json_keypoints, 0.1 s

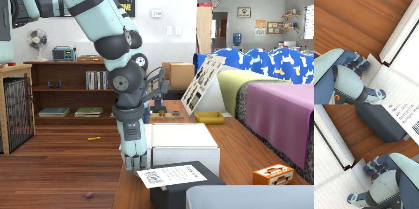R 484 -113 773, -7 79 -61, 17 -60 -78, 53, tips 13 6 105, 18 72 105, 4 72 105, -10 73 102. L 486 125 774, -7 -78 -62, -16 -60 78, 53, tips 12 -6 105, 18 -73 105, 3 -72 105, -11 -73 102. Base. Camera 522 -810 1018, 1 98 -19, 100 -1 0
{"right": {"points": [492.4, -207.8, 846.3, 477.9, -91.5, 801.5, 490.8, -135.2, 744.0], "thumb": [12.7, 6.2, 104.6], "index": [17.5, 72.2, 105.2], "middle": [3.6, 72.2, 105.0], "ring": [-10.2, 72.6, 102.1]}, "left": {"points": [494.7, 218.9, 848.0, 479.9, 103.0, 802.3, 491.9, 147.2, 745.1], "thumb": [12.3, -6.4, 104.6], "index": [17.5, -72.5, 105.2], "middle": [3.5, -72.2, 105.4], "ring": [-10.7, -72.8, 102.0]}, "base": [0.0, 0.0, 0.000]}

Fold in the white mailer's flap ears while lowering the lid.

{"right": {"points": [491.3, -205.7, 845.5, 476.9, -89.3, 800.8, 489.7, -132.9, 743.3], "thumb": [12.7, 6.3, 104.6], "index": [17.2, 72.5, 105.3], "middle": [3.6, 71.9, 104.8], "ring": [-10.1, 72.4, 102.1]}, "left": {"points": [493.7, 216.2, 847.1, 478.8, 100.3, 801.5, 490.8, 144.2, 744.4], "thumb": [12.4, -6.9, 104.5], "index": [17.5, -73.0, 105.9], "middle": [3.4, -72.4, 105.4], "ring": [-10.2, -72.4, 102.2]}, "base": [0.1, 0.1, 0.000]}
